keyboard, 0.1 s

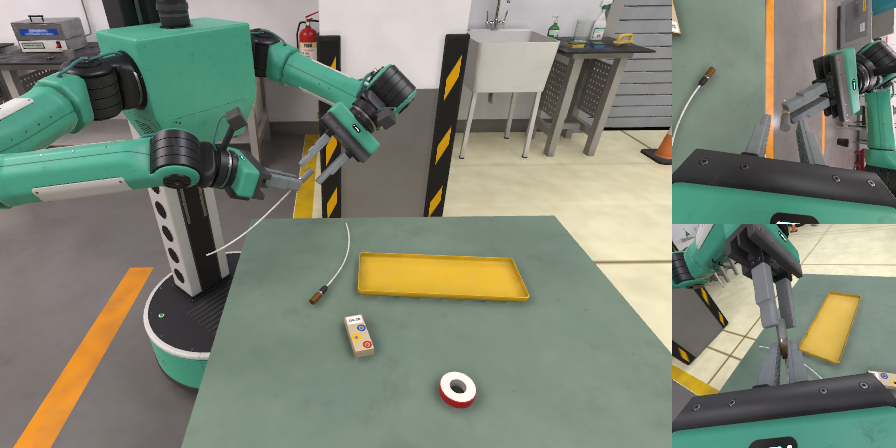R -85 351 682, 78 43 45, 50 1 -87, 11. L -45 337 704, -71 59 -40, -68 -72 15, 34. Camera 1366, -1 55 84, 100 1 0

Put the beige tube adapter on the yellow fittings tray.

R> a1 s1 x11 L> d2 r3 w1
